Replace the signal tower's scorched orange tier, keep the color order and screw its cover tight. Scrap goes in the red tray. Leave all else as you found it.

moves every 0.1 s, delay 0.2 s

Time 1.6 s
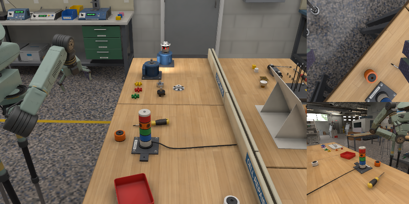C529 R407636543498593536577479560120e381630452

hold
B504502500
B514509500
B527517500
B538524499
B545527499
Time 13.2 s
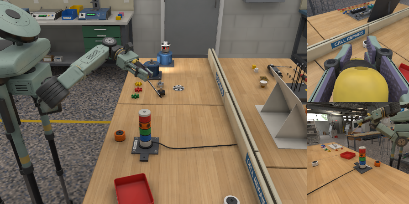C529 R494611512571529436434500425025e406612475

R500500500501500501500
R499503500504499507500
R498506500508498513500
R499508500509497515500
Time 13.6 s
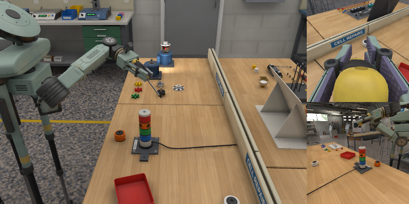C529 R494612513570534438434499425025e407613475

R499508500509496516500
R498508500510496516500
R497507500510496516500
R498507500510496516500
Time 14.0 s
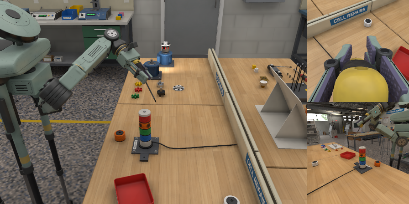C529 R493615513562558448439495421025e409615475

R498507501510496515500
R498508501510496515500
R498508500510495515500e501497503
R498507500511495515500e500496503
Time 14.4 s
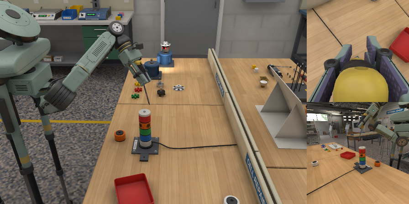C529 R492618513549579462445494417025e413617476

R497505501510495513500
R499504501507497508500
R500502500502499503500
hold
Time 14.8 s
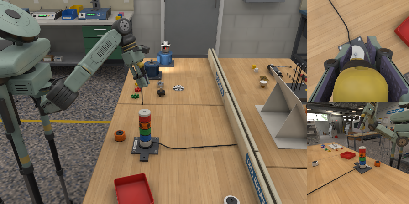C529 R492621513535591477452497412025e414617477

hold
R504507497
R507513495
R507513496
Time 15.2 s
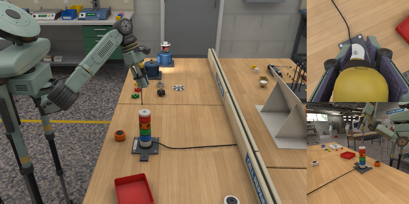C529 R492622513535591477452496412025e415617477

R504509499
R501507500
R500506499
R500506499
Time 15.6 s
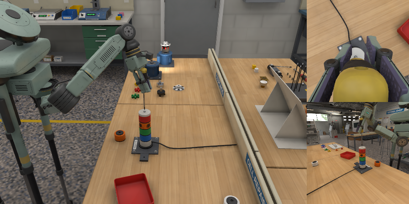C529 R494627512535591477452496412025e415620476

R500505500e495498498
R500503500e494496499
hold
hold
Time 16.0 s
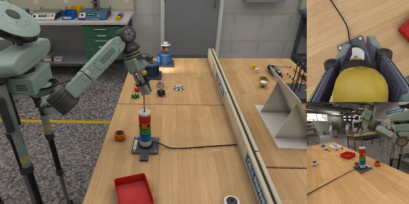C529 R494629512535591478452496412025e414619475

hold
R501502501499492500500
R501503503499484500500
R501504503500482500500
R502504502500481500500
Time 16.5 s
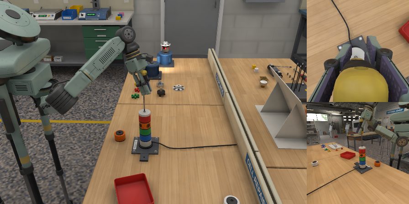C529 R494629512536591480459496409025e413621474

R502504502500480500500
R501504502500480500500e495508492
R501504503500481500500e491503493
R501503503500481500500e494505494
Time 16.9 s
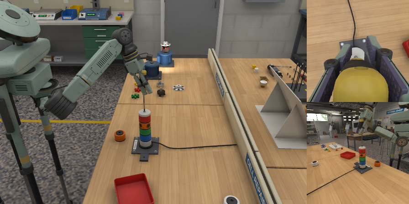C529 R494629513541591491486496401025e412625471

R501503503500481500500
R501503503500481500500
R500503503500480500500
R500503503500480500500
